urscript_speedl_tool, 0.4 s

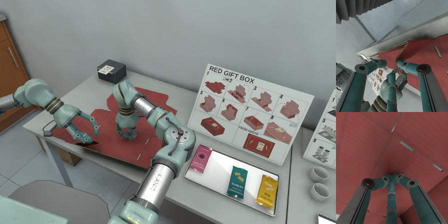R -124 730 637, 0 100 1, -29 1 -96, 0, tips 0 -7 145, 5 1 146, -5 2 146. L -254 653 563, 71 67 -24, -58 74 34, 29, tips 0 22 147, 20 -11 147, -20 -11 147. Base. Camera 746, 4 67 74, 100 -6 0

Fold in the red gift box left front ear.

speedl(in_tool([0.000, 0.000, 0.000, 0.00, 0.00, 0.00]), a=5) # right
rq_move(168) # right
set_thumb([0.000, 0.000, 0.000]) # right
set_index([0.000, 0.000, 0.000]) # right
set_middle([0.000, 0.000, 0.000]) # right
speedl(in_tool([-0.037, 0.022, -0.049, 0.00, 0.00, 0.00]), a=5) # left
rq_move(202) # left
set_thumb([0.000, 0.002, -0.002]) # left
set_index([0.000, 0.000, 0.000]) # left
set_middle([0.000, 0.000, 0.000]) # left
set_base([0.000, 0.000, 0.000])
